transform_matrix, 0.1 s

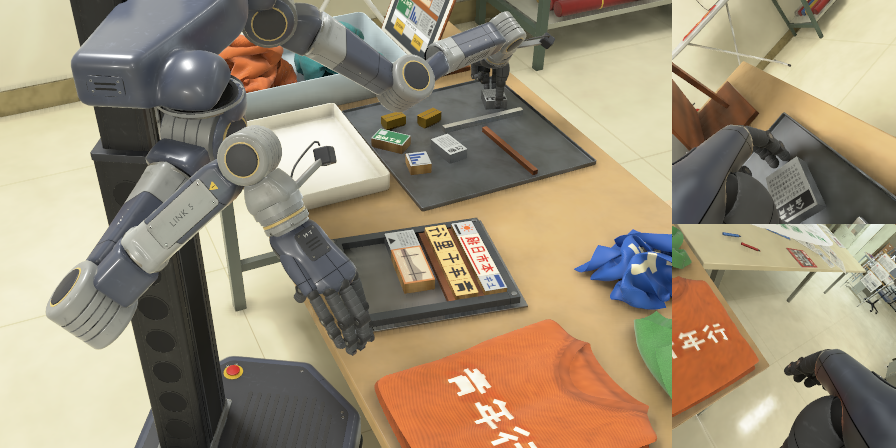R 302 -439 266, 0 0 -100, 82 -57 0, 96, tips 15 -12 123, 21 106 124, 4 106 125, -13 107 122, -28 104 102. L 507 613 30, 0 0 -100, 23 -97 0, 69, tips 15 -5 125, 24 -89 126, 6 -89 125, -10 -40 66, -22 -39 59. Base. Camera 475 -1293 1063, -15 79 -60, 99 16 -4
right matrix: 0.572 0.820 0.000 0.302 0.820 -0.572 0.003 -0.439 0.002 -0.002 -1.000 0.266; gripper: 0.096; thumb: 0.015 -0.012 0.123; index: 0.021 0.106 0.124; middle: 0.004 0.106 0.125; ring: -0.013 0.107 0.122; little: -0.028 0.104 0.102
left matrix: 0.974 0.227 0.000 0.507 0.227 -0.974 -0.001 0.613 0.000 0.001 -1.000 0.030; gripper: 0.069; thumb: 0.015 -0.005 0.125; index: 0.024 -0.089 0.126; middle: 0.006 -0.089 0.125; ring: -0.010 -0.040 0.066; little: -0.022 -0.039 0.059
base: 0.000 0.000 0.000

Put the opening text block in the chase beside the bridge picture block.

right matrix: 0.572 0.820 0.000 0.302 0.820 -0.572 0.004 -0.439 0.003 -0.002 -1.000 0.266
left matrix: 0.974 0.226 0.000 0.506 0.226 -0.974 0.000 0.613 0.000 0.000 -1.000 0.028; index: 0.024 -0.089 0.125; ring: -0.010 -0.041 0.065; little: -0.021 -0.039 0.059
